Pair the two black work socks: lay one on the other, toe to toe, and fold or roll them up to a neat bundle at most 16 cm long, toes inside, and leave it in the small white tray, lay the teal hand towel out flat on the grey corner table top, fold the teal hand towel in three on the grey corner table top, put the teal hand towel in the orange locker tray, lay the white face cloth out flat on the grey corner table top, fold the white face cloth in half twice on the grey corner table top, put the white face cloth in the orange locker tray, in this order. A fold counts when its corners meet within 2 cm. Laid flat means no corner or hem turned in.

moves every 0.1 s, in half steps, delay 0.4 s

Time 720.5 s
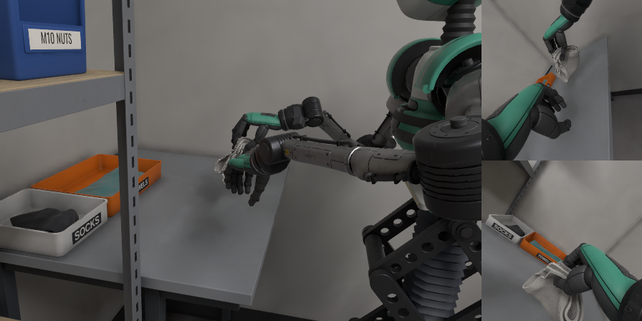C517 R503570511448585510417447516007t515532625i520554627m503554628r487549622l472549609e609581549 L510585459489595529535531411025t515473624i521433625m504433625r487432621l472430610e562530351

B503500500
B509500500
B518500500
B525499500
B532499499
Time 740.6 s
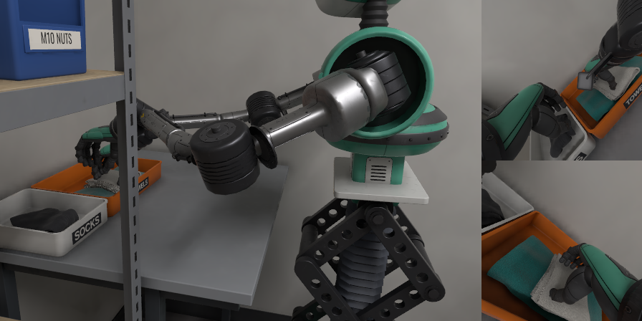C517 R405604530481598504404481519058t514510625i521583625m504583625r488583621l473586609e520550540 L416581489473595516581531451025t515473624i521433625m504433625r487432621l472430610e496545398

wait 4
R498502500t502501499
hold
Rt502501500
hold
hold
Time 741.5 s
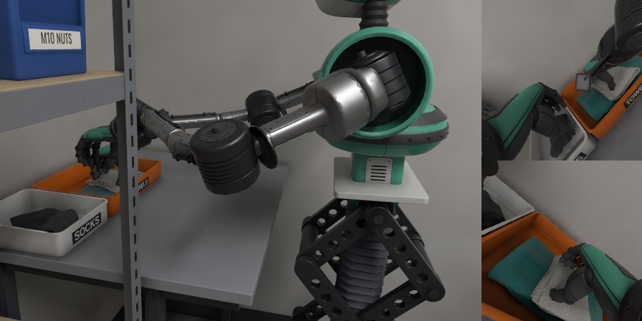C517 R405604529481598504404481519058t515510624i521583625m504583625r488583621l473586609e520549539 L416581489473595516581531451025t515473624i521433625m504433625r487432621l472430610e496545397

hold
R500500498
R498500496t501501500
R496498496
R494498496
hold
R496498496e494490500
R498496500e496490506
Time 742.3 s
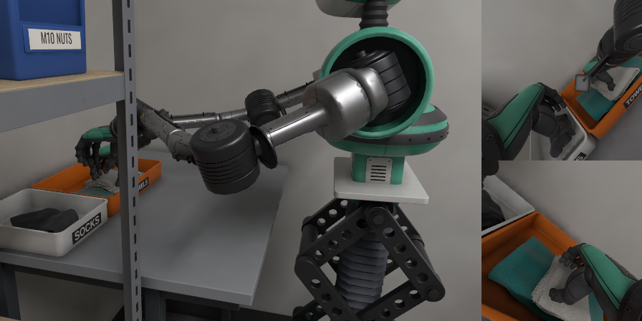C517 R404604529481598504404481519058t515510624i521583625m504583625r488583621l473586609e520549538 L416581489473595516581531451025t515473624i521433625m504433625r487432621l472430610e496545397

R498494502e498492508
R498490500t500502501e500496508
R500486500e500496510
R500478502
R500470504t499500500
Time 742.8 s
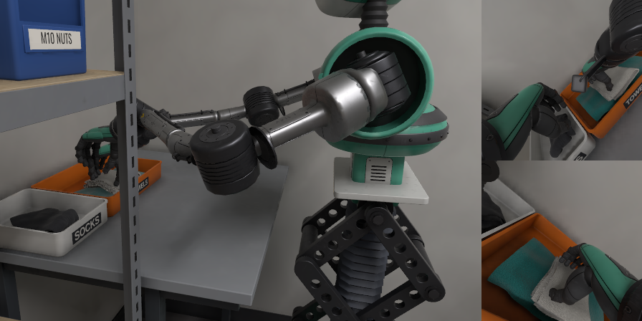C517 R403604528481598504404481519058t516510624i521583625m504583625r488583621l473586609e518546537 L416581489473595516581531451025t515473624i521433625m504433625r487432621l472430610e496545397

R502458504500500498500
R502452506t500499499
R502464506498500498500
hold
Rt500499500
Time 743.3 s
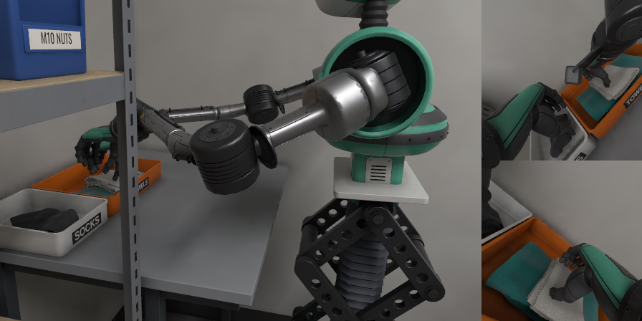C517 R403599529481598504404481519056t515512625i521583625m504583625r488583621l473586609e518545540 L416581489473595516581531451025t515473624i521433625m504433625r487432621l472430610e496545397

hold
R502494502 L502498500t500503500i500496500m500497500r500497500l500498500
R515468517502500502500 L514488499t500509500i500491500m500491500r500492500l500492500
R532442534502500504500 L526478495t500514500i500486500m500486500r500488500l501489499
R550428542500500506500 L534470496r500489500l500490499
R562432543500500506500e546514592 L540470496500498500500l500494500
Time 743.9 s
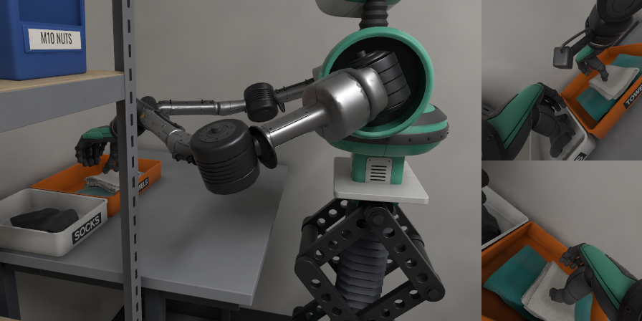C517 R404593529483598503403482519058t515510624i521583625m504583625r488583621l473586609e518544543 L416581489473595516581531451025t515473624i521433625m504433625r487432621l472430610e496545397

R580444538502500506500 L546474492500496500500
R597456532502500506500 L553478488500492502500l500499500
R609466529502500508500 L557478489502490502500
R611468529502500508500 L558476491502490502500
R613470529502500506500 L558476491502492502500
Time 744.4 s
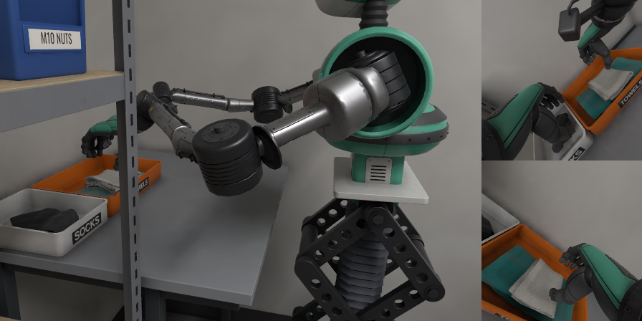C517 R414579538478597504404477519058t515510624i521583625m504583625r488583621l473586609e529549564 L424575488473595516582532452054t515487624i521419625m504418625r487418621l473416609e498544392

R603470527500500506500e581492568 L554478492500492502500e509494480
R567482515 L534488494
R528494505500500500500 L512496499500498500500
L500502500
hold
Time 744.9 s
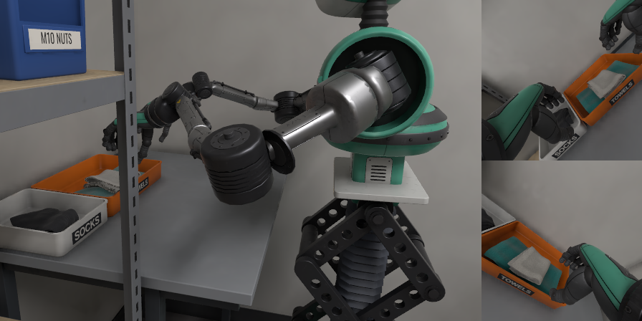C517 R439571544471595506406470518058t515510624i521583625m504583625r488583621l473586609e546553580 L436570485470594515584534458055t515488624i521418625m504418625r487417621l473416609e501544387

hold
L502498500
R502498502
R502498502 L502498500
hold
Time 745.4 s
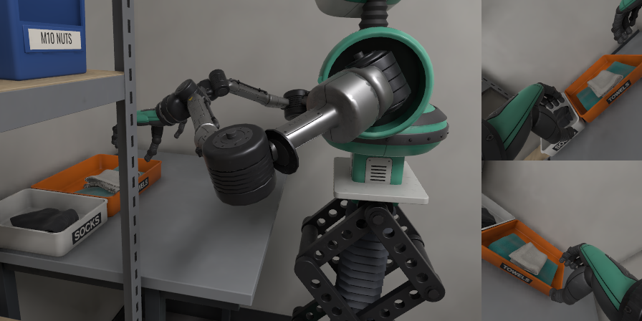C517 R447569546469595506407469518058t515510624i521583625m504583625r488583621l473586609e553552586 L441569484469594515585534460055t515488624i521418625m504418625r487417621l473416609e502544386

hold
hold
hold
hold
hold
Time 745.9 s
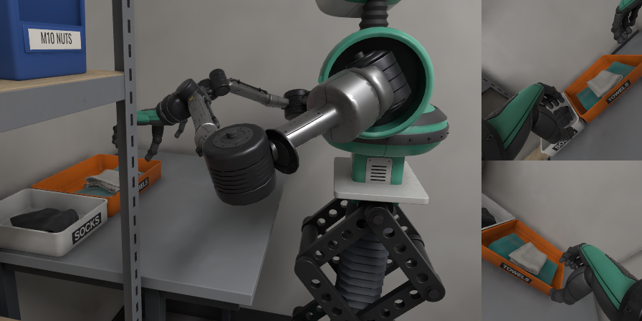C517 R447569546470595506407469518058t515510624i521583625m504583625r488583621l473586609e553551586 L441569485469594515585534460055t515488624i521418625m504418625r487417621l473416609e502544386

hold
hold
hold
hold
hold
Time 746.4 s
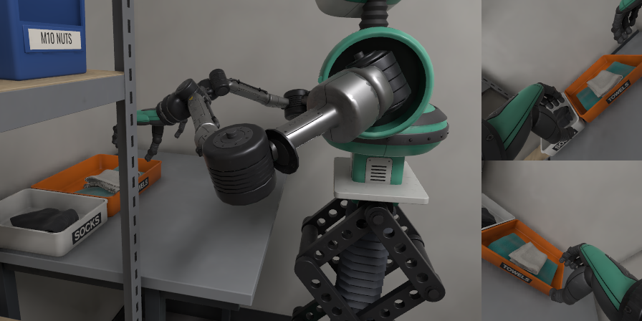C517 R448569546470595506407469518058t515510624i521583625m504583625r488583621l473586609e553551586 L441569485469594515585534460055t515488624i521418625m504418625r487417621l473416609e502544386

hold
hold
hold
hold
hold
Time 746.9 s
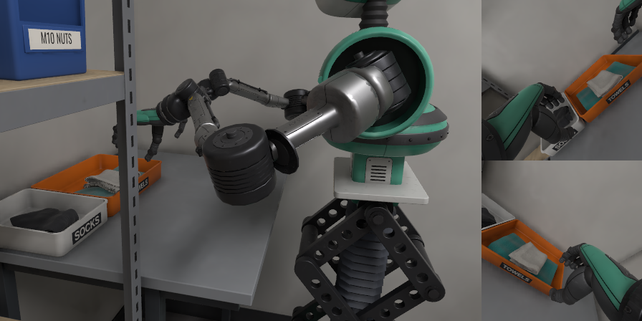C517 R447569546470595506407469518058t515510624i521583625m504583625r488583621l473586609e553551586 L441569485469594515585534460055t515488624i521418625m504418625r487417621l473416609e502544386

done
